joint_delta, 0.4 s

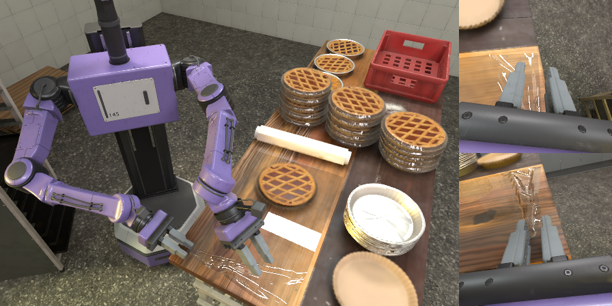R joints 66 22 103 83 18 23 39, 669 85 17, 69 68 -24, 70 -71 0, 20. L joints 104 8 67 31 58 73 36, 811 238 122, 64 33 -69, 46 -89 1, 30. Torso joints 623. Camera 1113 77 792, -69 20 -70, 29 96 0

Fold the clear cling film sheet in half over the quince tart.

R494496501494499495503494 L496494502488502499494500
